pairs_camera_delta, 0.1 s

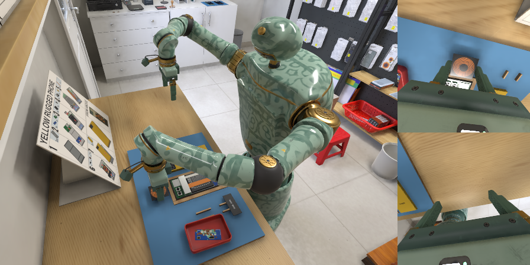R -128 -182 974, -3 74 67, -38 -63 68, 110. L -132 183 727, -4 75 66, -38 -63 68, 55. Base. Camera 667, 3 -74 -67

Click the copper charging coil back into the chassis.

R: position x=+0 y=+0 z=+0 | L: position x=+42 y=-23 z=+2 rotation rx=+0.0 ry=+0.1 rz=-0.1 grip=-10 | base forward=+0 left=+0 turn_left=+0.0
